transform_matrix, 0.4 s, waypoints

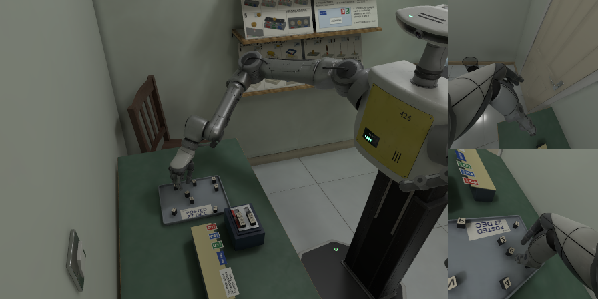R 670 -368 68, 0 0 -100, 87 50 0, 13, tips 15 30 134, 16 72 136, 7 46 80, -11 43 71. L 501 378 584, 68 -32 -66, -19 -94 27, 104, tips 9 10 133, 25 -112 135, 6 -113 135, -11 -113 131. Base. Camera 888 542 939, -31 -73 -61, -92 39 0
right matrix: -0.499 0.867 -0.002 0.670 0.867 0.499 0.000 -0.368 0.001 -0.001 -1.000 0.068; gripper: 0.013; thumb: 0.015 0.030 0.134; index: 0.016 0.072 0.136; middle: 0.007 0.046 0.080; ring: -0.011 0.043 0.071
left matrix: 0.709 -0.188 0.679 0.501 0.059 -0.945 -0.323 0.378 0.703 0.269 -0.659 0.584; gripper: 0.104; thumb: 0.009 0.010 0.133; index: 0.025 -0.112 0.135; middle: 0.006 -0.113 0.135; ring: -0.011 -0.113 0.131
base: 0.000 0.000 0.000

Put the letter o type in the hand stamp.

right matrix: -0.507 0.862 -0.003 0.665 0.862 0.507 0.000 -0.357 0.001 -0.002 -1.000 0.035; gripper: 0.012; thumb: 0.015 0.031 0.134; index: 0.016 0.070 0.136; middle: 0.007 0.047 0.080
left matrix: 0.710 -0.188 0.679 0.501 0.058 -0.945 -0.322 0.378 0.702 0.268 -0.659 0.583
